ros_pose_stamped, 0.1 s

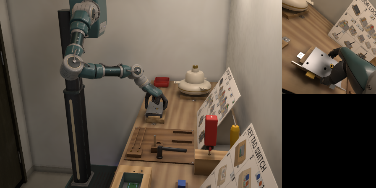R 440 -244 50, -1 3 -100, 100 0 -1, 78, tips 15 1 125, 24 94 126, 7 94 125, -10 43 56, -22 42 51. Base. Camera 611 -1783 693, -15 93 -35, 99 15 -2
pose: {position: {x: 0.4403, y: -0.2436, z: 0.0498}, orientation: {x: -0.706, y: -0.708, z: -0.008, w: 0.012}}
gripper: {position: 0.0779}
thumb: {thumb_x: 0.0155, thumb_y: 0.0010, thumb_z: 0.1249}
index: {index_x: 0.0236, index_y: 0.0940, index_z: 0.1259}
middle: {middle_x: 0.0068, middle_y: 0.0939, middle_z: 0.1251}
ring: {ring_x: -0.0099, ring_y: 0.0426, ring_z: 0.0558}
little: {little_x: -0.0218, little_y: 0.0417, little_z: 0.0507}
base: {forward: 0.0000, left: 0.0000, turn_left: 0.000}

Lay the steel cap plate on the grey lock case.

pose: {position: {x: 0.4404, y: -0.2434, z: 0.0473}, orientation: {x: -0.705, y: -0.709, z: -0.008, w: 0.013}}
gripper: {position: 0.0634}
thumb: {thumb_x: 0.0160, thumb_y: 0.0180, thumb_z: 0.1254}
index: {index_x: 0.0233, index_y: 0.0865, index_z: 0.1267}
middle: {middle_x: 0.0066, middle_y: 0.0853, middle_z: 0.1245}
ring: {ring_x: -0.0105, ring_y: 0.0422, ring_z: 0.0564}
little: {little_x: -0.0213, little_y: 0.0413, little_z: 0.0510}
base: {forward: 0.0001, left: 0.0000, turn_left: 0.000}
